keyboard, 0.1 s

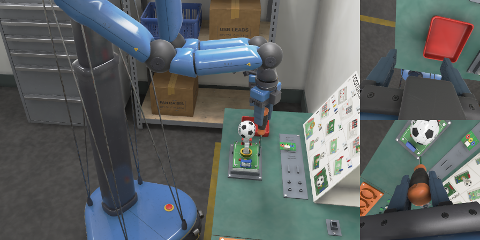R 241 796 1066, 0 100 0, 72 0 70, 33. L 268 931 1392, 0 100 0, -14 0 -99, 82. Base. Camera 1045, -2 60 80, 100 3 0

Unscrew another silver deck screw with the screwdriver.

R> a1 f1 e12 x33
